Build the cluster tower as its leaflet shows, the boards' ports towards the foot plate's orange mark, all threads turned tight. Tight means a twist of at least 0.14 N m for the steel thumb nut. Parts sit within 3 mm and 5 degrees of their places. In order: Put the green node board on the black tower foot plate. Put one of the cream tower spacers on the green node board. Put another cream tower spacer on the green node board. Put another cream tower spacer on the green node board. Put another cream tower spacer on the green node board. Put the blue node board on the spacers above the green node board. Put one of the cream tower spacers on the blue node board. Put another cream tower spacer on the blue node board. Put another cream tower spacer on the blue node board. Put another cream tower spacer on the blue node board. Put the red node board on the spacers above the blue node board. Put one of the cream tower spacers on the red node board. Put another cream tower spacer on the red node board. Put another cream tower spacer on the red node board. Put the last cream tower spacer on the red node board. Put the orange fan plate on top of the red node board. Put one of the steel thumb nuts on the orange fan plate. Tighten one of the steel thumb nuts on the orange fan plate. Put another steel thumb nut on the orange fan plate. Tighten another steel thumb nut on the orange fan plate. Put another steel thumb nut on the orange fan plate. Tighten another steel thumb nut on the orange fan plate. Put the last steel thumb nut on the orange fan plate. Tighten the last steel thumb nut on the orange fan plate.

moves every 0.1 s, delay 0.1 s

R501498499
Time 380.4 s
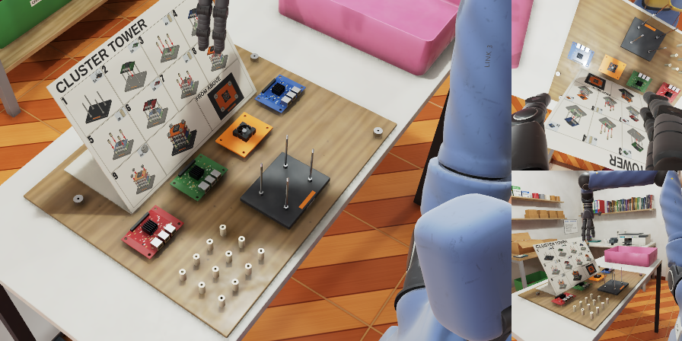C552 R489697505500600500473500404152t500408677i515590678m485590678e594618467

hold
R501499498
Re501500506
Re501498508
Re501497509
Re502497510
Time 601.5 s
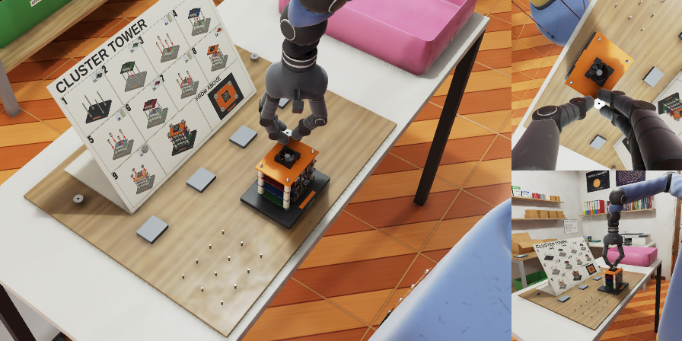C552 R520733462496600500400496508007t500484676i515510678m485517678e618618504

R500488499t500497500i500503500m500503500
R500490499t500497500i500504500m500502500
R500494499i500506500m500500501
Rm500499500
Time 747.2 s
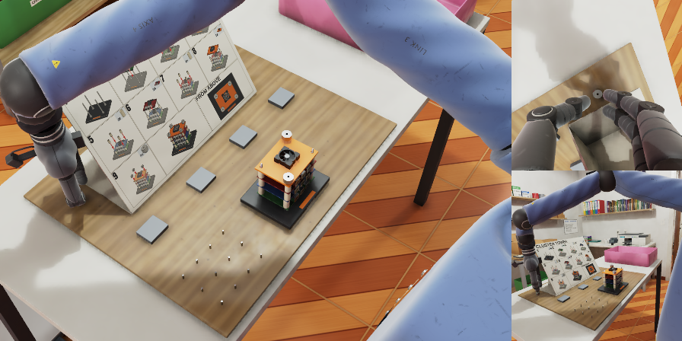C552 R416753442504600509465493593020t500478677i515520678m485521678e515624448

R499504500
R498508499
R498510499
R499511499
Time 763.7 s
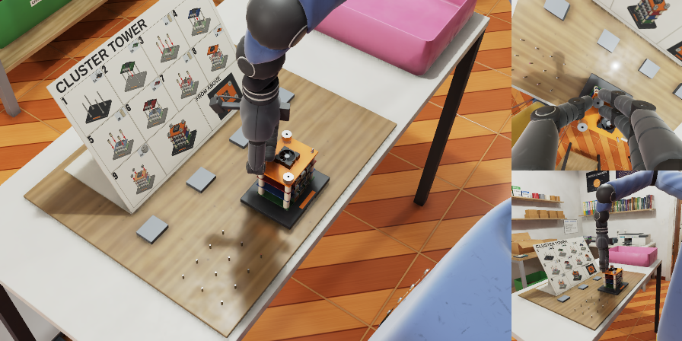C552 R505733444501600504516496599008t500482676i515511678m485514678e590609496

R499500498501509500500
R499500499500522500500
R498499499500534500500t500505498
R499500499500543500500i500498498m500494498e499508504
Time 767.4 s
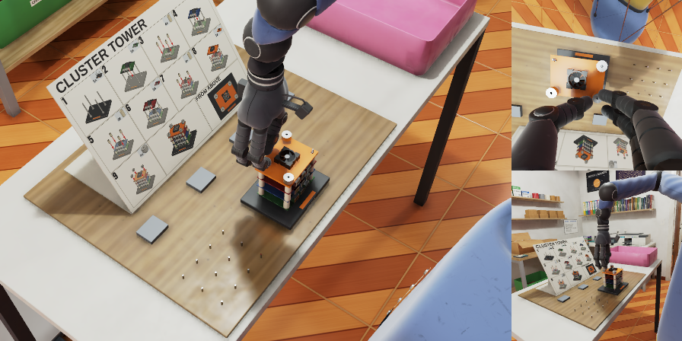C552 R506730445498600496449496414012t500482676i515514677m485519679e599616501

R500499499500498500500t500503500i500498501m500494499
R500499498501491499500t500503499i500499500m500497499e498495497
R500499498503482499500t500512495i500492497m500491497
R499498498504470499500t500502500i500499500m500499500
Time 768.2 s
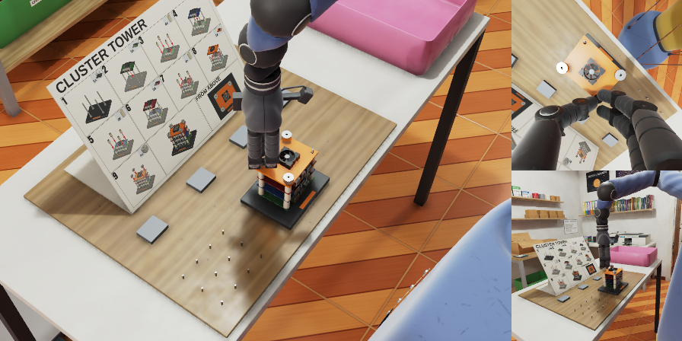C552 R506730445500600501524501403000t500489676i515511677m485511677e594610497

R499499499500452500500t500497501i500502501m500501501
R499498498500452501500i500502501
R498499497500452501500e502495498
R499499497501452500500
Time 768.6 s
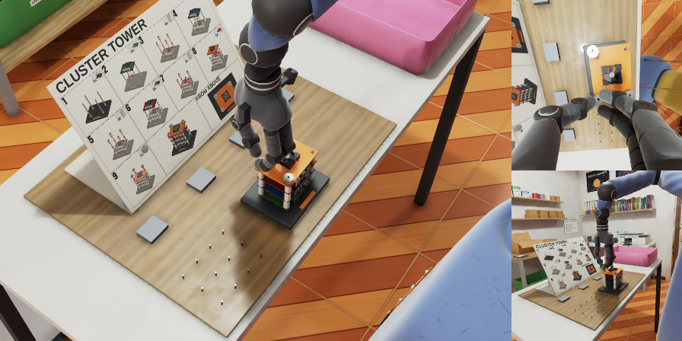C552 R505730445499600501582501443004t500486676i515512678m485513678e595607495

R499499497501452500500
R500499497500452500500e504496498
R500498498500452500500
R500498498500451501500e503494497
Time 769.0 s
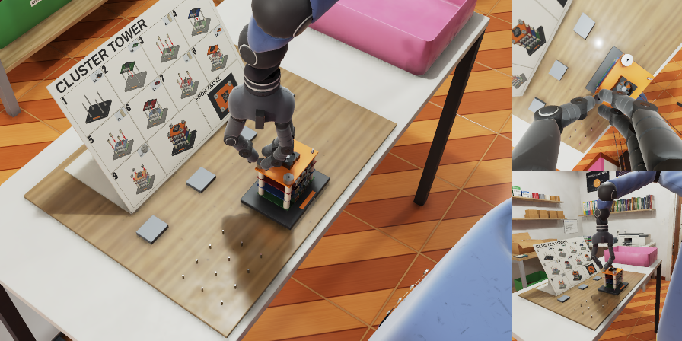C552 R505730445499600500599501511004t500486677i515512678m485513678e595604493

R500499497500452501500
R501499497500452500500
R501499498500452500500e501495496
R500499498500452500500
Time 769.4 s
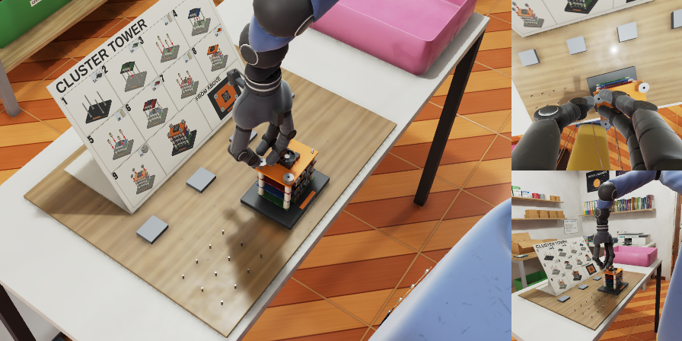C552 R506730444499600499568501574004t500486677i515512678m485513678e595601492

R501499498500452500500
R501499498500451500500e501493495
R501498498500451501500
R501498498500452501500
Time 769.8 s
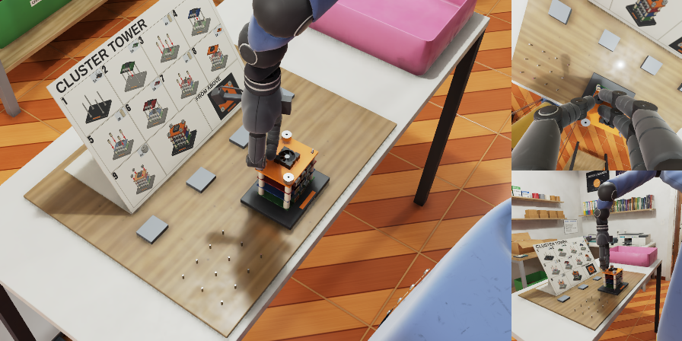C552 R506730444500600499502501600004t500486677i515512678m485513678e595598489

R501500499500455500500e499494496
R501503499500464500500
R500505499501476500500
R500507499501489500500
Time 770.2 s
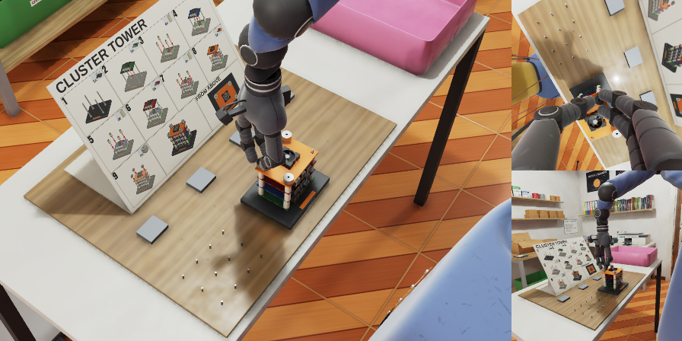C552 R506732444501600499451501587004t500486677i515512678m485513678e594596488

R500505499500497500500
hold
hold
hold
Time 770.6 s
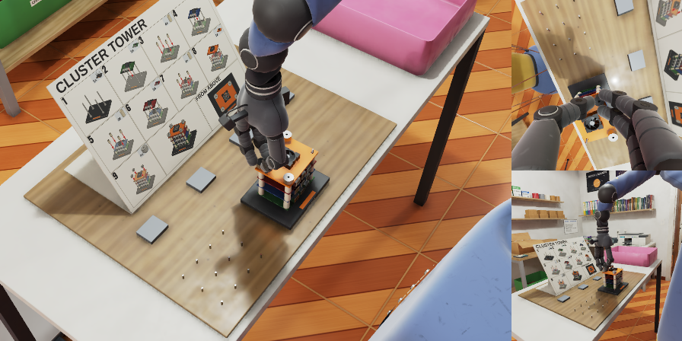C552 R507732444501600499448501585004t500486677i515512678m485512678e594596488

R499502498500512500500m500501500
R499502498500524500500e501506504
R499501499500536500500
R499501499500546500500
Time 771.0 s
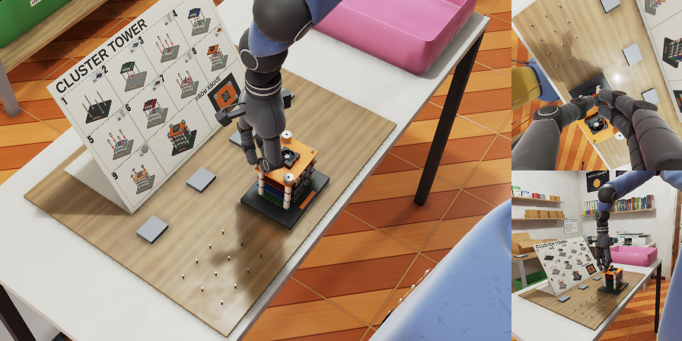C552 R506733444500600499485501599005t500485677i515512678m485513678e594598489

R499501499500550500500t500501500e501511509
R498501499500550500500i500501501
R499501499500550499500e500510507
R499501499500551499500i500502501
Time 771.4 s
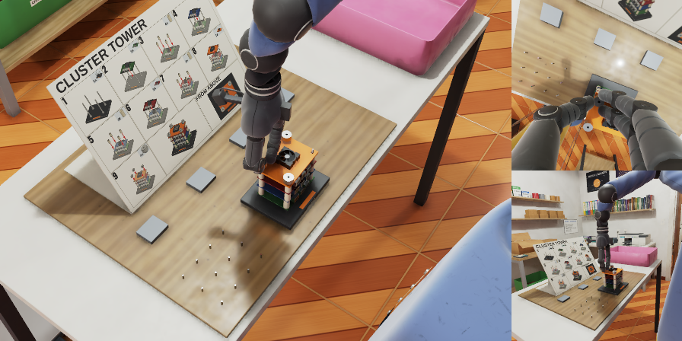C552 R506733444499600499547501588005t500485677i515511678m485514678e594601492

R499501499500551500500m500499501e501511507
R500501500500550500500t500502500
R500501500500550500500t500502499m500498500e501510507
R500501499500551500500
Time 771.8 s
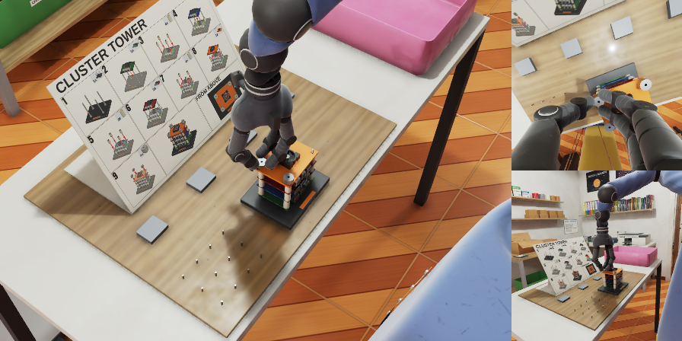C552 R505733445498600500597502525005t500485677i515512678m485513679e594605494

R500501499500551500500e500509506
R500501500500550500500i500503501
R501501499500550500500e500509505
R501501499499550499500m500498499
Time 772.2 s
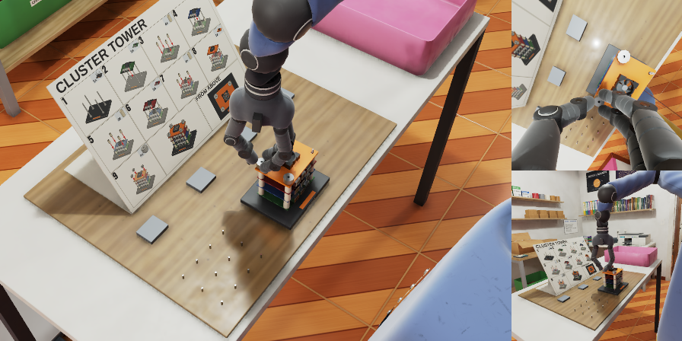C552 R505733445498600501593502462005t500485677i515512678m485513679e594608496

R501501499499551499500t500503499e499509505
R501501499500551500500
R501501499500550500500
R501501498500550499500e499509505
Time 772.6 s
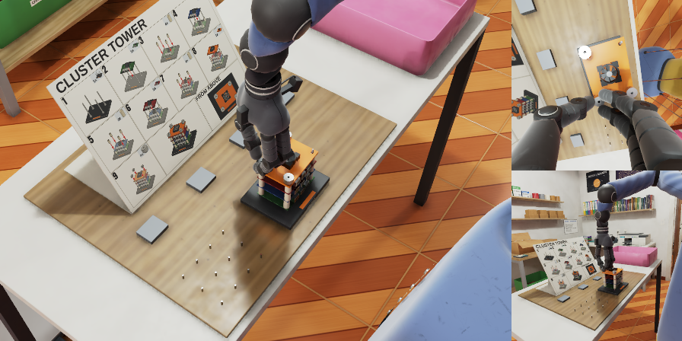C552 R506733446499600501544502410005t500486677i515512678m485513678e594611498

R501501498500551499500
R501501498500551500500m500497499e499508504
R501501498500550500500
R501501497500550500500
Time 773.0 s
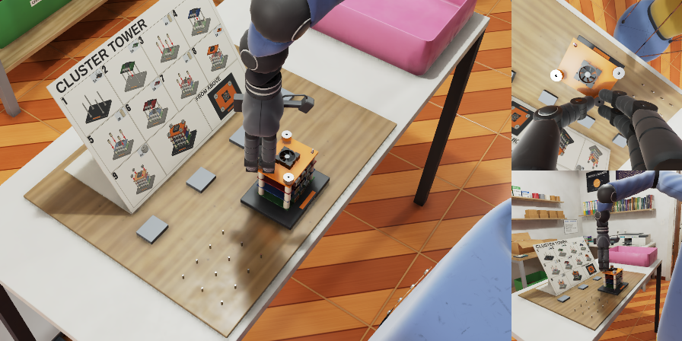C552 R506733446500600502472502404005t500486677i515513678m485513678e594613499

R501501497500550499500t500503499e500509505
R501501498500550499500
R500501497500550500500e501509505
R500501497500551500500i500502501
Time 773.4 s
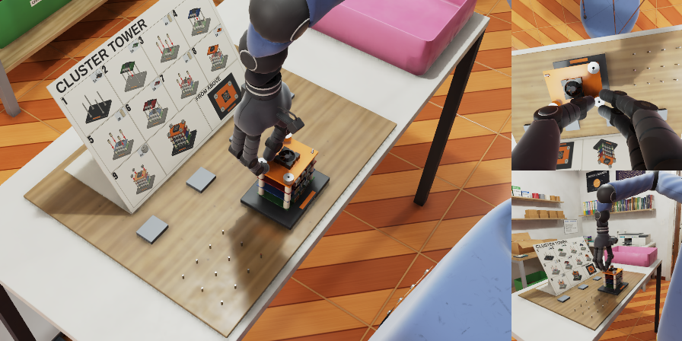C552 R507733445501600501415502447005t500486677i515513678m485513678e593616500

R500500497500548500500e502496498
R500500498500542500500e502488494
R500497498500526500500t500504499
R499494499500504500500m500497500
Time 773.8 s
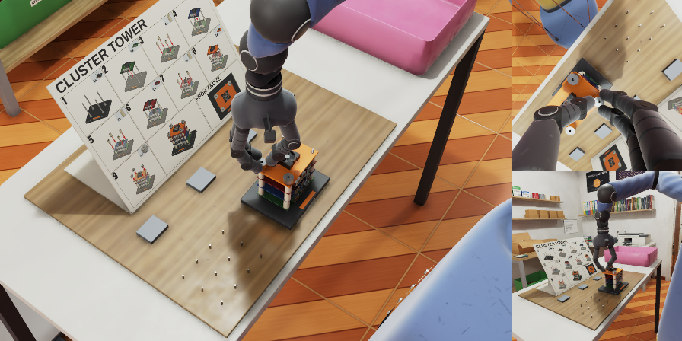C552 R507732444501600501400501501005t500486676i515514679m485513678e593613499

R499494500500482500500e503494498
R499496499500465500500i500499500m500499500e502492496
R499498499500455500500t500498500i500498499m500501500e502493496
R500499499500452500500t500497501m500502500
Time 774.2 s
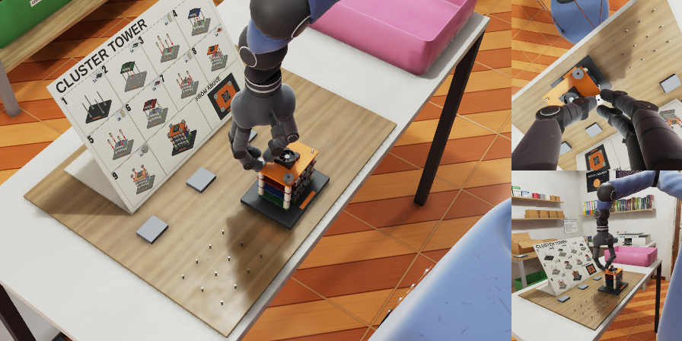C552 R507731445501600501409501458001t500489676i515514679m485511678e594610497

R500498500500451500500
R499499500500451500500e501493497
R498499499501451500500
R498499498501451501500
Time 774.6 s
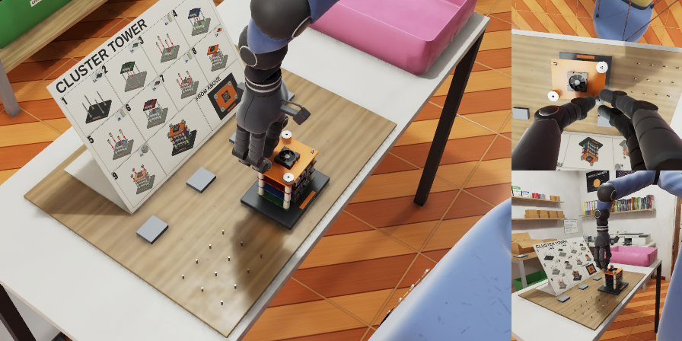C552 R506731445501600502460502408003t500487677i515513678m485512678e594607495

R499499499500451500500e503495498
R499499500500451500500
R498498498500451500500e502494496
R499499498500452500500e503500500
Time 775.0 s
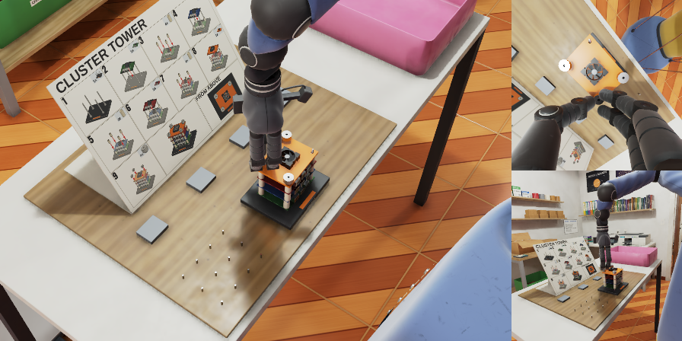C552 R506731445500600501532501405004t500487677i515513678m485512678e594604493

R499499498500453501500
R499499498500454501500
R499499498501453500500
R499499497501452500500
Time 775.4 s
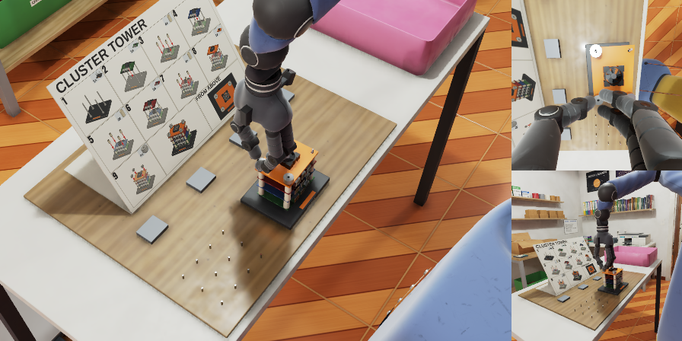C552 R506731445499600501585501448004t500487677i515513678m485512678e595604493

R499499497500451500500e502496498
R499499497500451500500
R500498497500451501500e502494497
R500499497500451501500
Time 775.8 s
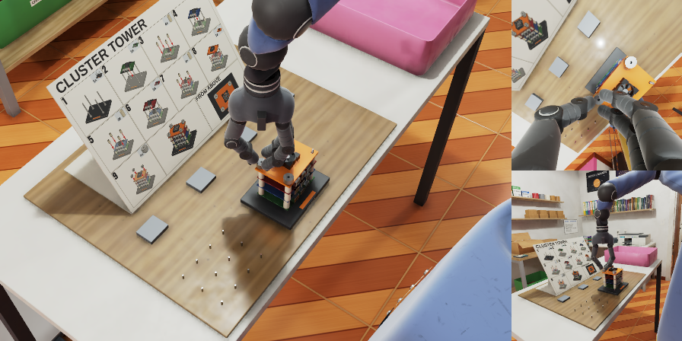C552 R505731444499600500596501527004t500487677i515513678m485512678e595601491

R500499498500451500500e502494497
R500499498500451500500
R501498498500451500500
R501499498500451501500e501493495
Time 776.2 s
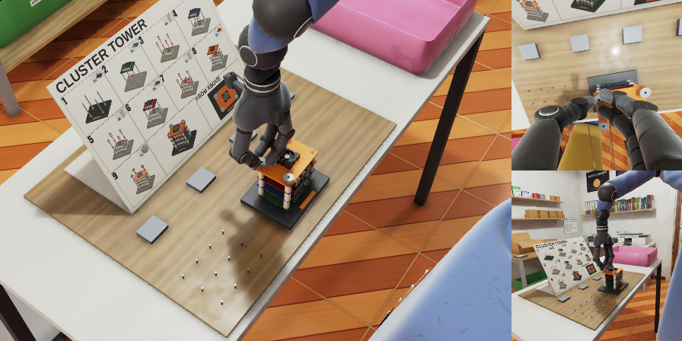C552 R506731444499600499561501579004t500487677i515513678m485512678e595598489

R501499498500451501500
R501499498501450500500
R501499498501451500500e499493494
R501500499500452500500
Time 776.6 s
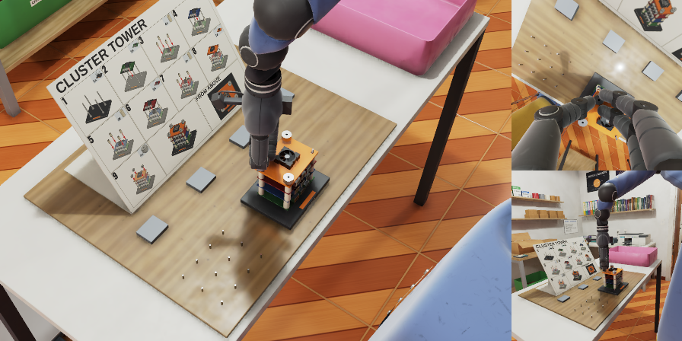C552 R506731444500600499492501600004t500487677i515513678m485512678e594594486

R501501499500456500500e499495496
R501503499500471500500
R500505498500486500500
R500504499500495500500
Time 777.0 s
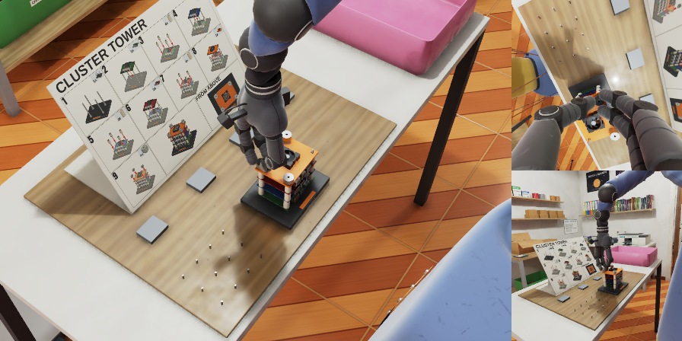C552 R507733444501600499449501586003t500486677i515513678m485512678e593593485

hold
Rm500501501
hold
R500501498500503500500
R500501498500512500500m500502501
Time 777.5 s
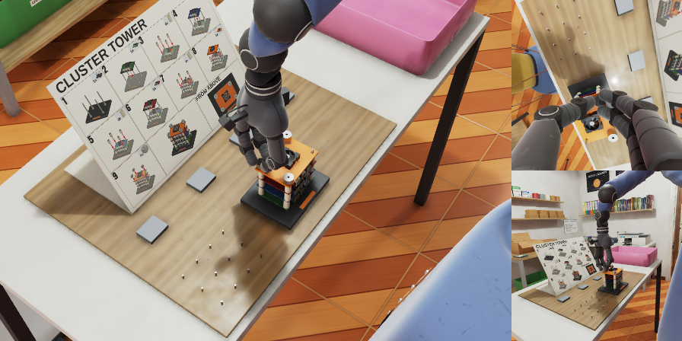C552 R506733444501600499448501586004t500486677i515513678m485512677e593593485

R499502498500523500500e500506505
R499502498500536500500
R498501498500545500500i500500501m500501501
R498501499500550500500e501512509
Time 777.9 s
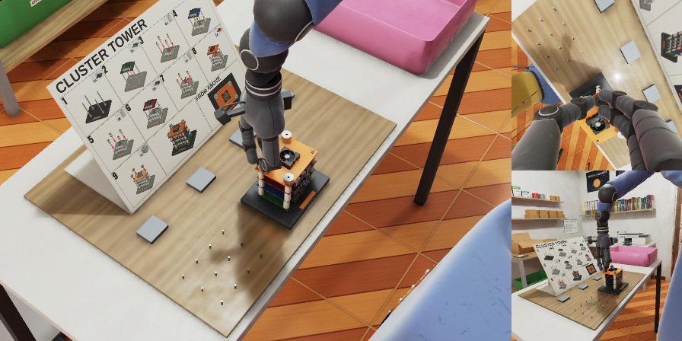C552 R506733444500600499485501599004t500486677i515512678m485513678e593595487

R498501499500551499500m500500501
R498501499499550500500e502511508
R499502500500550500500m500499500
R500501500500550500500i500502500
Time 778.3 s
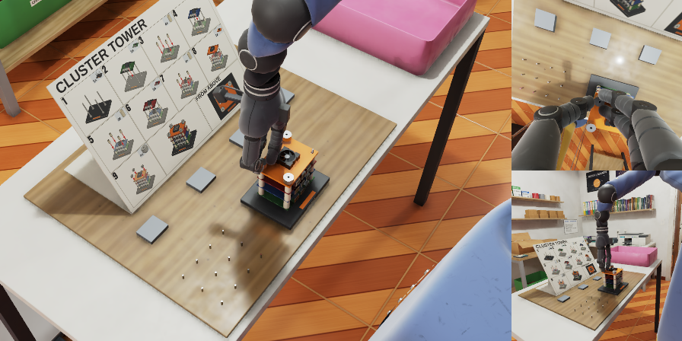C552 R505733444499600499555502584005t500485677i515511678m485515679e594599490

R499501500500551500500t500501499m500498500e501511508
R500501500500551500500
R500501499500550500500i500502501m500497499e500509506
R500501500500550500500t500502499
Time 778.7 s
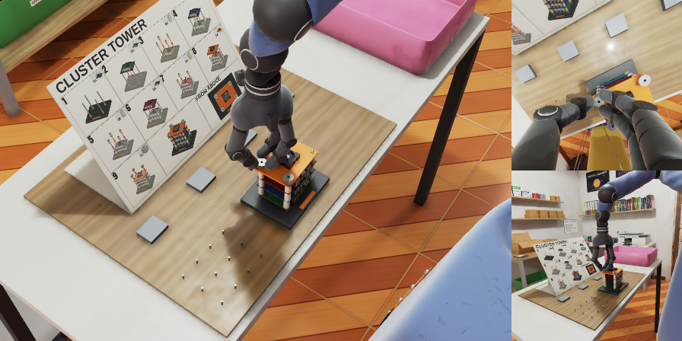C552 R505733444498600500599502516006t500485677i515512678m485514679e594602492

R500501500500551499500i500502501m500497499
R500501500500551499500m500497499e499509506
R500501500500550500500t500503499
R501500499500550500500e501508505
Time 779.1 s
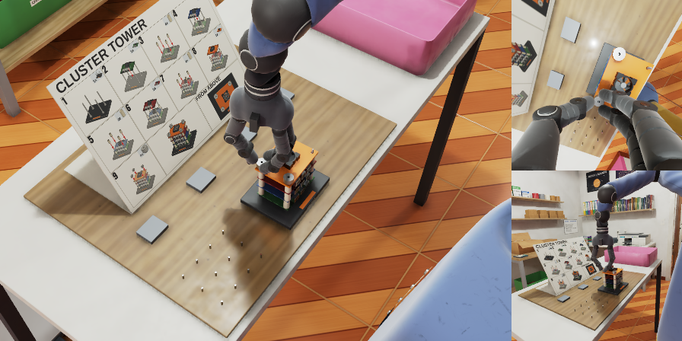C552 R505733445499600501589502454006t500485676i515513678m485514679e594605494

R501501499500550500500
R501501499500551499500m500497498e499509505
R501500499500551499500m500496498
R501500499500550500500t500503500e500509506
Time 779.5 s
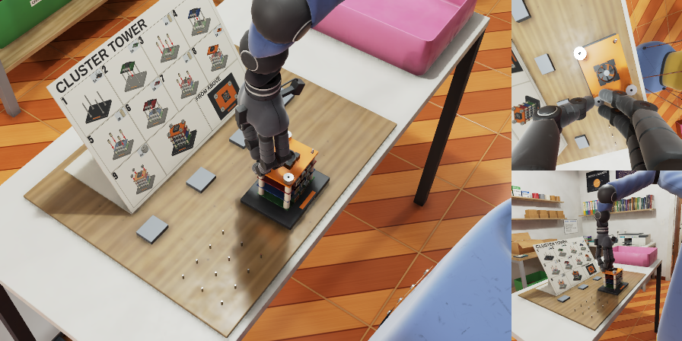C552 R506733445500600502535502406005t500485676i515513678m485513678e593608495

R502501499500550500500t500504500
R502501498500551500500e500510506
R501501498500551500500
R501501497500550500500e500509505
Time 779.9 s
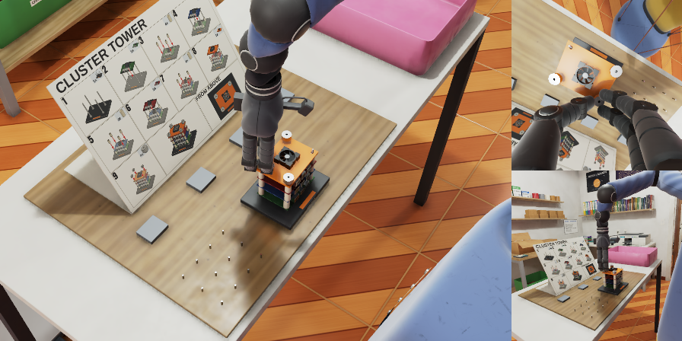C552 R506733446500600502463502407004t500486677i515513678m485512678e593611497

R501501497499550499500
R501501497499551499500t500503498m500498499e500510505
R500501497500551500500
R500501497500547500500e501497498
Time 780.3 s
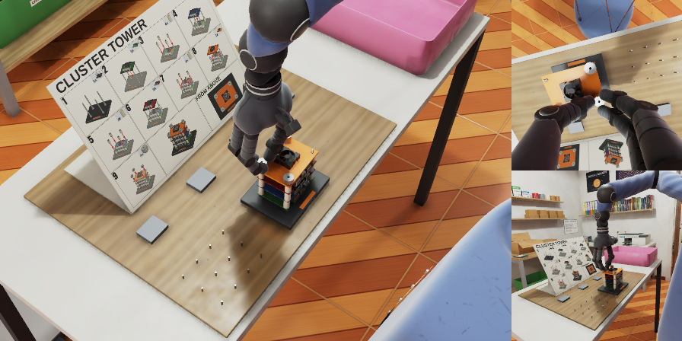C552 R507733445501600501410502456004t500486677i515513678m485512678e593614499

R500500497500542500500t500504499i500500501m500498500e502489494
R500497497500526500500
R499494498500504500500t500504499m500498500
R499494499500482500500i500499500e503494498
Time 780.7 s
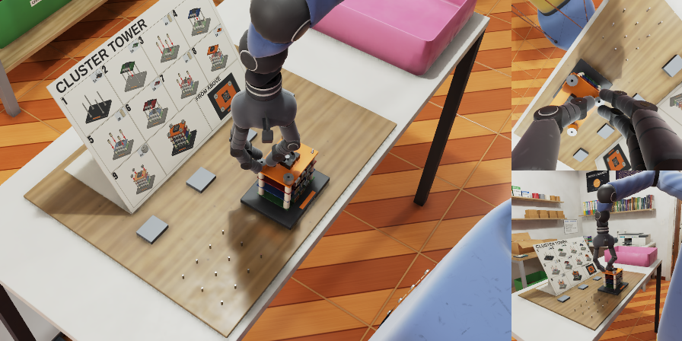C552 R507732445501600500400501501004t500487677i515514679m485512678e594610497

R499496500500465500500i500499499m500499500e502492496
R499498499500455500500t500498500m500501500e502493497
R500499500500452500500t500497501m500502500
R500499500501451500500e502494497
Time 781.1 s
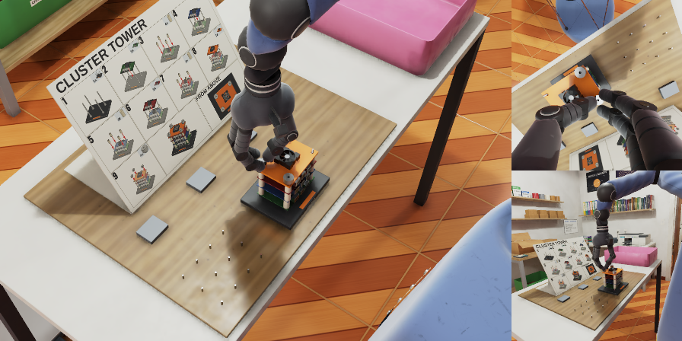C552 R507731445501600501413502450001t500488676i515512678m485511678e594607495

R499499500501451501500
R498498499500451500500e501493496
R499499499500452500500
R498499499500454500500e501501502
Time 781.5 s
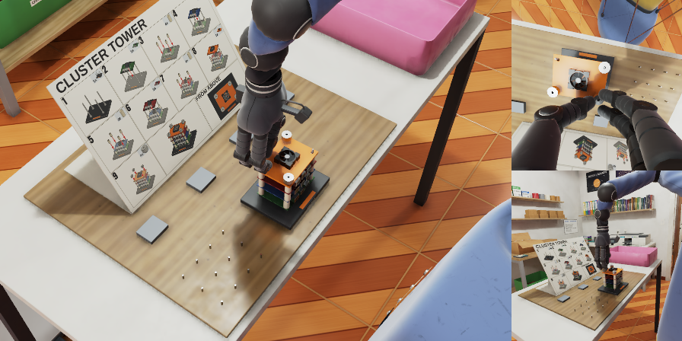C552 R506731445501600502468502405003t500486677i515512678m485513678e594603493

R498499499500454500500
R498499499501452500500
R499499497501451501500
R499498497500451501500e504497498
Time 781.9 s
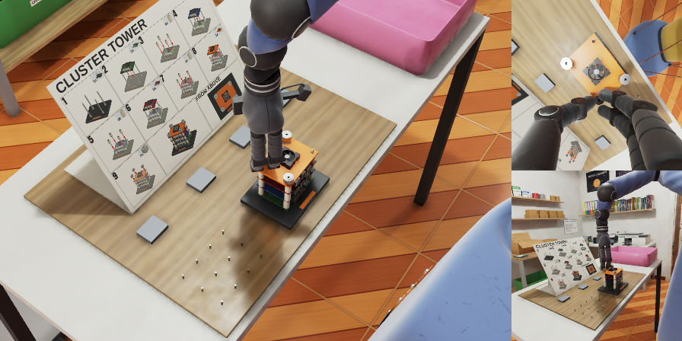C552 R506731446500600502537502407003t500486677i515512678m485513678e594603493

R499498498500451500500
R499499498500451500500e501494496
R499500497500451500500
R499499497500451500500
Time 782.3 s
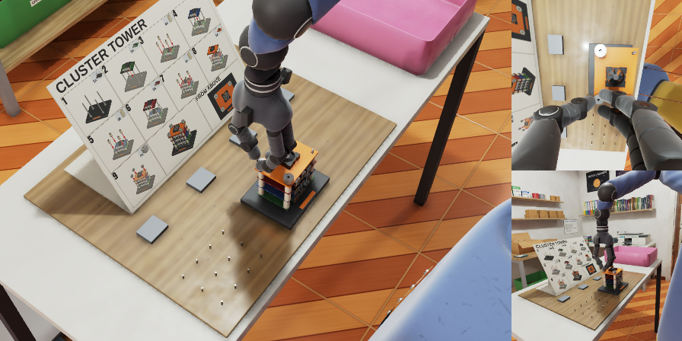C552 R505731445499600501593501464003t500486677i515512678m485513678e594600491

R500499497500451501500e502494496
R500499498500451501500
R500498498501451501500
R500499497501451500500e501494496
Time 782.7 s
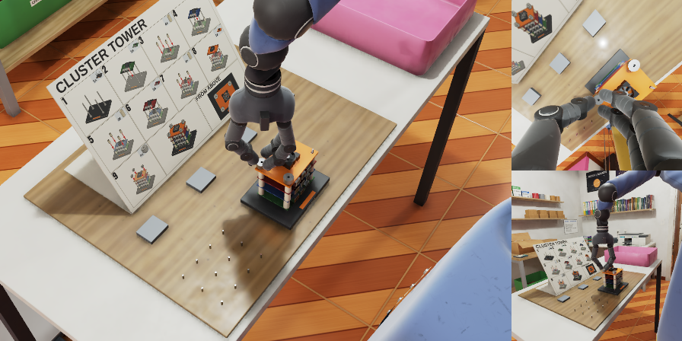C552 R505731444499600500596502527004t500486677i515513678m485513678e595597489

R501499498500451500500
R501499498500451500500e501493495
R501498498500451500500
R501499498500451500500e500493494
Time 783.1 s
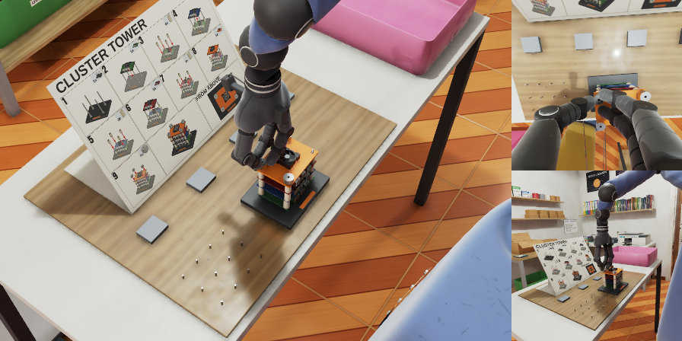C552 R506731444499600499553501585004t500486677i515513678m485513678e594593486

R501499498500451500500
R501499499500451501500
R501500499500452501500e498493494
R501502499500456500500
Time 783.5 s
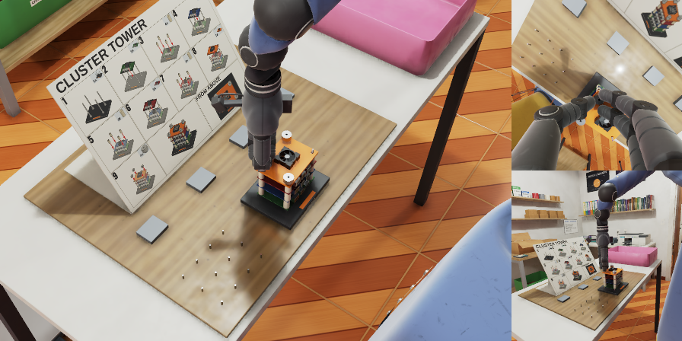C552 R506732444500600498475502597004t500486677i515513678m485513678e594590483

R500503498501470500500
R500504499500486500500
R500503499500496500500
Rm500501501
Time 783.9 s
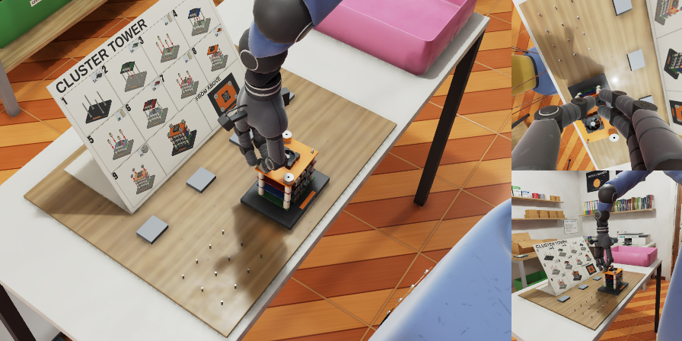C552 R506733444501600499448501586003t500486677i515512678m485512677e592589482

hold
hold
R500502499500512500500
R499502499500524500500
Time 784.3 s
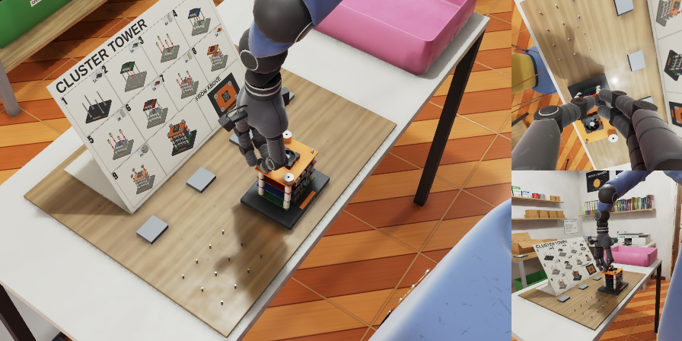C552 R506733444500600499454501589003t500486677i515512678m485512677e592590482

R499501498500536500500m500501501e501509507
R499501498500546499500
R499502498499550499500e502511509
R499502499499550500500i500501500m500501501
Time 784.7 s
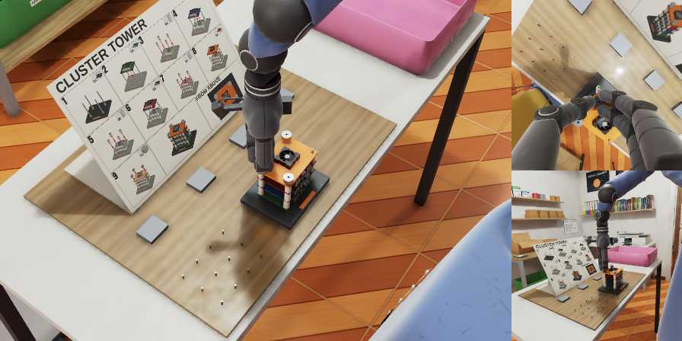C552 R506733444500600499513501599004t500486677i515512678m485513678e593593485

R499501499500550500500
R499501499500551500500i500502501e500511509
R499501499500551500500
R499501499500550500500m500499500
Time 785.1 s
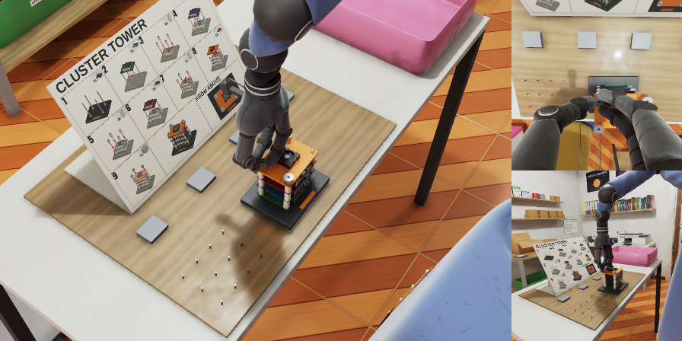C552 R505733444498600499576502565005t500486677i515512678m485514679e594596488

R500501500500550499500e500511507
R500501500500551499500
R500501499500551500500e500510506
R500501500500550500500m500498499
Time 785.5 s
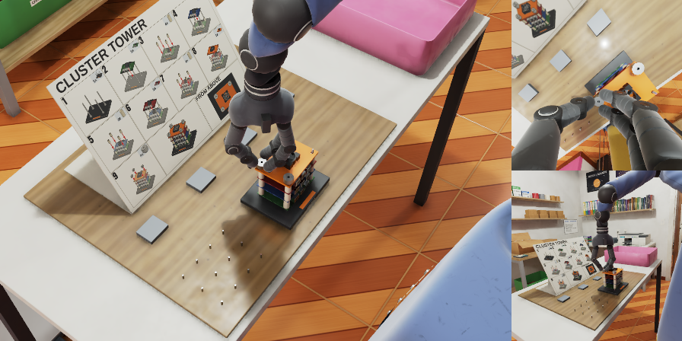C552 R505733445498600500600502498005t500485677i515513678m485514679e594600490

R500501500500550500500t500501499e500509506
R500501500500551500500
R501501499500551499500m500497499e499509506
R501501499500550499500
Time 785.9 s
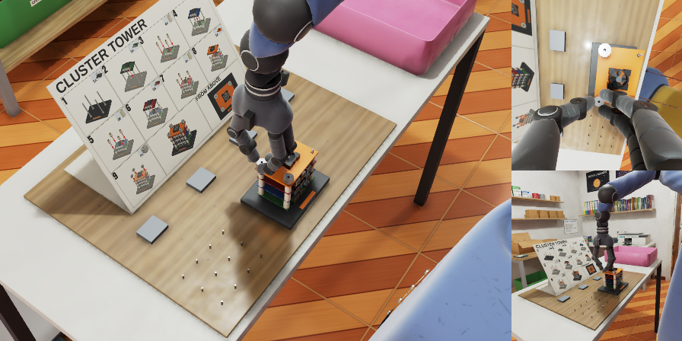C552 R505733445499600501573502431006t500485676i515513678m485514678e594603492

R501500499500550500500e499509506
R501500499500550500500t500502500
R501501499500551500500m500497499e500509506
R501501499500550499500
